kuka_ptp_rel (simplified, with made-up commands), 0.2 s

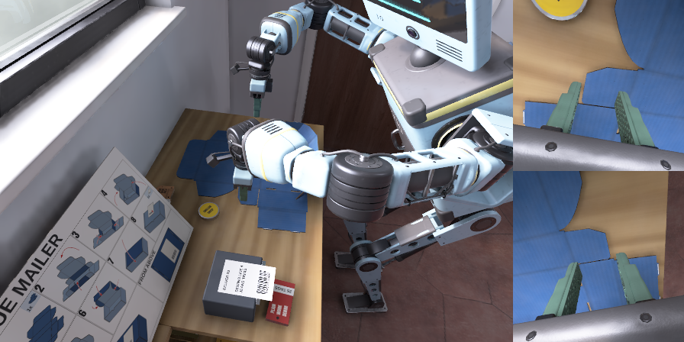R joints 140 41 -109 99 -76 75 60, 541 -196 99, 1 9 -100, -10 -99 -9, 41. L joints 135 28 -113 87 105 -69 48, 575 138 49, 0 -9 -100, -11 -99 9, 41. Torso joints 311. Base. Camera 569 749 719, -3 -72 -70, -100 0 4

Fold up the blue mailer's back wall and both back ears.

R: PTP_REL {A1 -2.34, A2 -0.29, A3 -0.71, A4 0.06, A5 -2.01, A6 -2.09, A7 0.48}
L: PTP_REL {A1 -0.78, A2 0.19, A3 -0.20, A4 0.19, A5 -0.68, A6 0.63, A7 0.12}
